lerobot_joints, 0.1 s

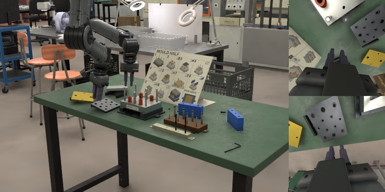R joints -9 18 -69 92 -23 -67 54, 42 16 84, -16 10 -98, 59 -78 -18, 20. L joints -15 21 -33 99 -40 -80 -14, 207 157 110, -7 12 -99, -100 -1 7, 20. Torso joints 766. Base. Camera 116 -1790 622, 9 95 -29, 100 -9 -2
{"right_j1.pos": -9.0, "right_j2.pos": 18.4, "right_j3.pos": -69.2, "right_j4.pos": 91.7, "right_j5.pos": -23.0, "right_j6.pos": -67.2, "right_j7.pos": 54.4, "right_grip.pos": 21, "left_j1.pos": -14.7, "left_j2.pos": 21.5, "left_j3.pos": -32.8, "left_j4.pos": 99.4, "left_j5.pos": -39.9, "left_j6.pos": -80.3, "left_j7.pos": -13.7, "left_grip.pos": 21, "t1.pos": 765.9, "forward.pos": 0.0, "left.pos": 0.0, "turn_left.pos": 0.0}

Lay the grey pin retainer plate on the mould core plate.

{"right_j1.pos": -7.1, "right_j2.pos": 18.6, "right_j3.pos": -70.7, "right_j4.pos": 89.2, "right_j5.pos": -26.9, "right_j6.pos": -63.8, "right_j7.pos": 51.4, "right_grip.pos": 21, "left_j1.pos": -12.5, "left_j2.pos": 22.5, "left_j3.pos": -37.3, "left_j4.pos": 97.2, "left_j5.pos": -41.9, "left_j6.pos": -80.0, "left_j7.pos": -17.0, "left_grip.pos": 21, "t1.pos": 766.1, "forward.pos": 0.1, "left.pos": -0.2, "turn_left.pos": 0.0}
